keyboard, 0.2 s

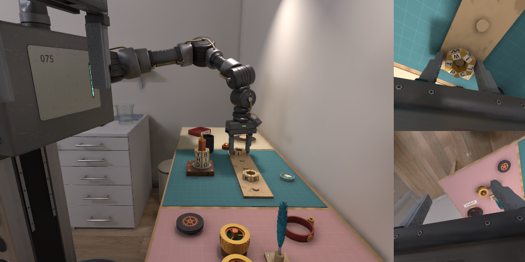R -135 14 229, 0 100 0, 25 0 97, 110. L 170 313 835, 0 100 0, -97 0 -26, 58. Base. Camera 1138, 0 27 96, 100 -1 0

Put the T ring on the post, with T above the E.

L> f1 w1 x22
